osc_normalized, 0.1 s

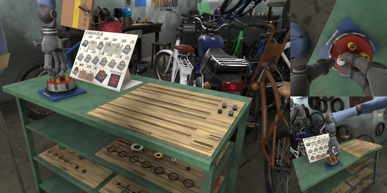R 708 144 108, 1 0 -100, 100 8 1, 14, tips 0 -19 177, 15 17 177, -15 17 178. Base. Camera -170 -511 403, 90 24 -37, 25 -97 0

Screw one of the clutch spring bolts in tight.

[-0.001, -0.001, 0.006, 0.000, 0.000, 0.000, 0.74, 0.000, 0.000, 0.000, 0.000, 0.010, 0.002, 0.000, 0.000, 0.000, 0.000, 0.000, 0.000]
